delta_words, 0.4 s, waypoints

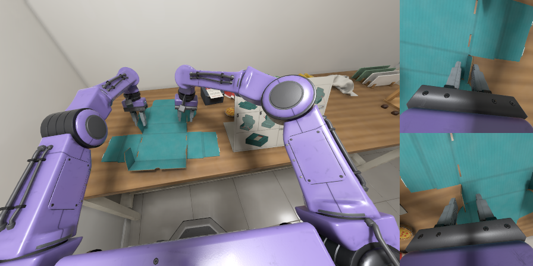R -70 460 464, -12 99 -1, -99 -12 -5, 44. L -298 492 462, 4 95 -32, -100 2 -6, 27. Base. Camera 542, 0 78 63, 100 0 0

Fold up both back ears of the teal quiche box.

R right 5 up 29 near 19 tipright 7 close 29 L left 3 down 4 near 2 tipnear 3 tipleft 1 close 27 B500500500
